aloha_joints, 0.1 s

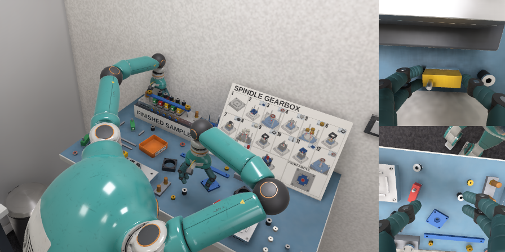R joints 137 48 -73 120 117 -89 -28, 334 -9 135, 0 0 -100, -65 76 -1, 64, tips 0 -41 145, 12 40 147, -12 40 146. L joints 121 99 -111 58 -65 81 101, 475 654 29, 1 -1 -100, -52 85 -1, 57, tips 0 38 145, 12 -37 147, -12 -37 146. Torso joints 376. Base. Camera -106 -681 1014, 40 68 -62, 89 -46 7
[2.109, 1.726, -1.946, 1.006, -1.134, 1.414, 1.759, 0.46, 0.000, 0.038, 0.145, 0.012, -0.037, 0.147, -0.012, -0.037, 0.146, 2.392, 0.844, -1.271, 2.089, 2.039, -1.558, -0.485, 0.51, 0.000, -0.041, 0.145, 0.012, 0.040, 0.147, -0.012, 0.040, 0.146, 0.376, 0.000, 0.000, 0.000]

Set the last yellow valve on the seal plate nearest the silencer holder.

[2.108, 1.726, -1.946, 1.005, -1.134, 1.414, 1.759, 0.30, 0.000, 0.031, 0.145, 0.012, -0.031, 0.146, -0.012, -0.032, 0.146, 2.392, 0.844, -1.271, 2.089, 2.039, -1.558, -0.485, 0.51, 0.000, -0.041, 0.145, 0.012, 0.040, 0.147, -0.012, 0.040, 0.147, 0.376, 0.000, 0.000, 0.000]
